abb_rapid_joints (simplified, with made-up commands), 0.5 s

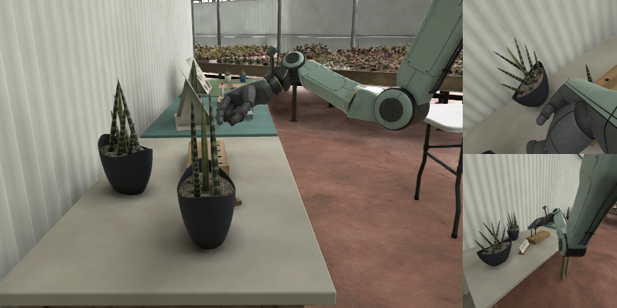R joints 35 16 94 52 -84 19, 636 -119 210, 19 84 -51, 91 -34 -22, 16, tips 19 32 148, 20 81 150, 8 52 89, -13 49 80. Torso joints 765. Base. Camera 360 927 437, 24 -93 -29, -97 -24 -2
MoveAbsJ [35.3,15.8,93.8,52.1,-84.0,19.1], v10, fine, tool0;
g_MoveTo 16.1;
Set_thumb [19.5,31.5,148.3];
Set_index [20.4,81.3,149.8];
Set_middle [8.3,52.2,89.4];
Set_ring [-13.4,48.7,79.6];
Set_torso [765.2];
Set_base [0.0,0.0,0.0];

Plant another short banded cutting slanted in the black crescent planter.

MoveAbsJ [41.2,25.1,81.2,48.4,-79.6,11.5], v300, fine, tool0;
g_MoveTo 15.7;
Set_thumb [19.3,31.5,148.4];
Set_index [20.2,81.1,149.7];
Set_middle [8.3,52.3,89.7];
Set_ring [-13.4,48.7,79.7];
